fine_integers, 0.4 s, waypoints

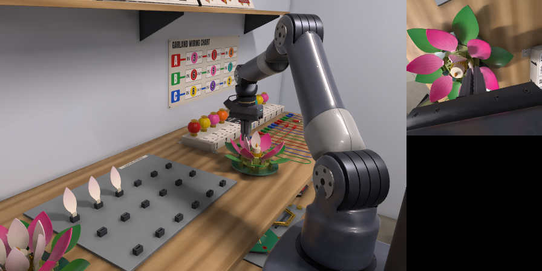R 471 -375 108, -7 -1 -100, 100 -1 -7, 3. Base. Camera -26 664 525, 51 -79 -34, -83 -56 4
47085,-37547,10777,-21989,-21885,914,316,0,0,0

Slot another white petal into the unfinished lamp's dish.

47090,-37556,10797,-22008,-21906,792,2215,2,3,0
